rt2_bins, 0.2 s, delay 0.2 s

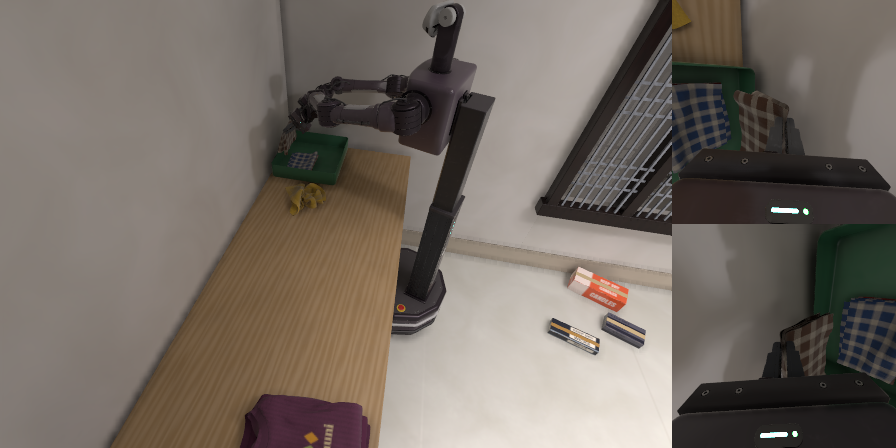R 784 -80 252, 67 37 -64, -60 -22 -77, 7. L 733 59 253, 72 26 -64, 61 22 77, 4. Base. Camera -276 1265 1145, 36 -61 -70, -85 -52 2

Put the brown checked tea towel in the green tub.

0 128 128 110 128 128 128 240 128 128 110 128 128 128 255 128 128 128
